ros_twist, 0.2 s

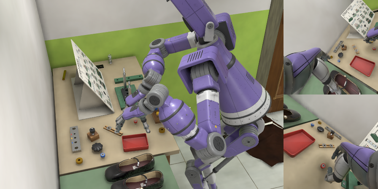R 405 160 54, -1 0 -100, 86 51 -1, 18, tips 17 24 106, 17 70 107, 6 43 74, -10 40 66. L 312 440 228, 0 0 -100, -100 0 0, 96, tips 15 12 123, 21 -106 124, 4 -106 125, -13 -107 122. Base. Camera -36 1410 1155, 24 -77 -59, -96 -28 -3

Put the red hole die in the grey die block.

right_twist: {linear: {x: -0.015, y: 0.026, z: -0.083}, angular: {x: 0.00, y: -0.02, z: 0.00}}
right_gripper: {position: 0.018}
right_thumb: {thumb_x: 0.000, thumb_y: 0.000, thumb_z: 0.000}
right_index: {index_x: 0.000, index_y: 0.000, index_z: 0.000}
right_middle: {middle_x: 0.000, middle_y: 0.000, middle_z: 0.000}
right_ring: {ring_x: 0.000, ring_y: 0.000, ring_z: 0.000}
left_twist: {linear: {x: 0.000, y: 0.000, z: 0.000}, angular: {x: 0.00, y: 0.00, z: 0.00}}
left_gripper: {position: 0.096}
left_thumb: {thumb_x: 0.000, thumb_y: 0.000, thumb_z: 0.000}
left_index: {index_x: 0.000, index_y: 0.000, index_z: 0.000}
left_middle: {middle_x: 0.000, middle_y: 0.000, middle_z: 0.000}
left_ring: {ring_x: 0.000, ring_y: 0.000, ring_z: 0.000}
cmd_vel: {linear: {x: 0.000, y: 0.000}, angular: {z: 0.00}}
